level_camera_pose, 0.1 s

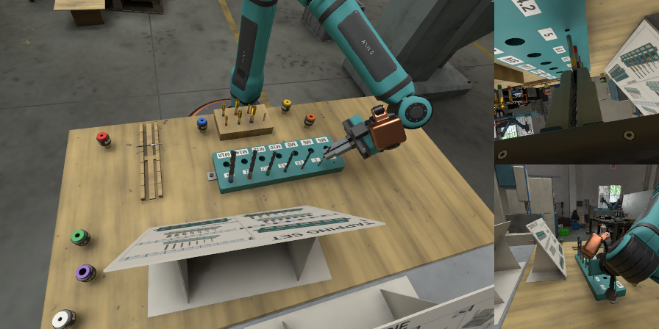R 288 541 418, -77 59 -24, 29 0 -96, 4. Camera 627, 9 83 56, 99 -11 0
R572635354423559476529500404004

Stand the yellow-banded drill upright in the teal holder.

R572636354423559477529500404000
